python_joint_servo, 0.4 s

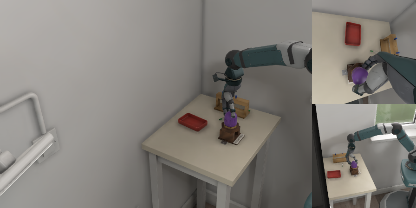R joints -3 32 81 67 31, 589 63 103, -54 28 -80, 71 -37 -60, 61, tips 15 8 124, 21 85 125, 4 85 125. Torso joints 473. Camera -292 991 923, 72 -46 -51, -56 -82 -5
arm.servo_j([-0.061, 0.564, 1.411, 1.170, 0.541])
arm.gripper.move(0.061)
arm.move_thumb(0.015, 0.008, 0.124)
arm.move_index(0.021, 0.085, 0.125)
arm.move_middle(0.004, 0.085, 0.125)
torso.move(0.473)

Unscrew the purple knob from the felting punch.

arm.servo_j([-0.040, 0.461, 1.573, 1.109, 1.380])
